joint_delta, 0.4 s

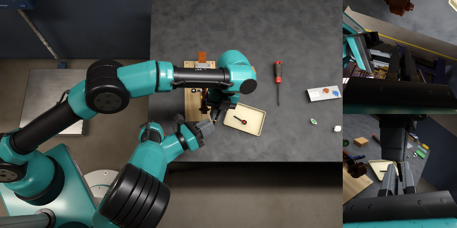R joints -27 46 119 30 -79 112, 649 -48 157, 100 -5 2, -5 -76 65, 12. L joints -21 59 52 12 93 83, 685 -30 170, -45 -36 -82, 80 -56 -20, 7. Camera 399 -198 1041, 17 27 -95, 85 -53 0

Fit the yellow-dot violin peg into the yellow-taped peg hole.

R485487523553499543500 L505496509514493494493
